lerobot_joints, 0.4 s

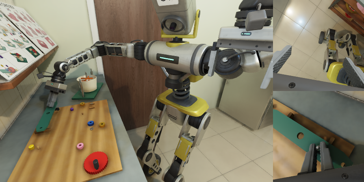R joints 91 73 -102 88 -86 44 -7, 546 -413 72, 54 18 -82, 33 -94 1, 9. L joints 28 120 18 134 -36 101 -134, 195 281 309, 0 0 -100, 0 -100 0, 110. Torso joints 388. Base. Camera 613 359 441, -59 -67 -44, -74 67 -3
{"right_j1.pos": 90.9, "right_j2.pos": 73.3, "right_j3.pos": -101.9, "right_j4.pos": 87.6, "right_j5.pos": -85.5, "right_j6.pos": 44.4, "right_j7.pos": -7.1, "right_grip.pos": 8, "left_j1.pos": 28.0, "left_j2.pos": 120.4, "left_j3.pos": 18.4, "left_j4.pos": 133.8, "left_j5.pos": -35.8, "left_j6.pos": 100.7, "left_j7.pos": -133.5, "left_grip.pos": 100, "t1.pos": 388.2, "forward.pos": 0.0, "left.pos": 0.0, "turn_left.pos": 0.0}

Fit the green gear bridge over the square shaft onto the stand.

{"right_j1.pos": 93.7, "right_j2.pos": 91.1, "right_j3.pos": -98.4, "right_j4.pos": 103.6, "right_j5.pos": -89.5, "right_j6.pos": 50.3, "right_j7.pos": -3.1, "right_grip.pos": 0, "left_j1.pos": 28.1, "left_j2.pos": 120.2, "left_j3.pos": 18.3, "left_j4.pos": 133.9, "left_j5.pos": -35.9, "left_j6.pos": 100.7, "left_j7.pos": -133.5, "left_grip.pos": 100, "t1.pos": 388.4, "forward.pos": 0.0, "left.pos": 0.0, "turn_left.pos": 0.0}
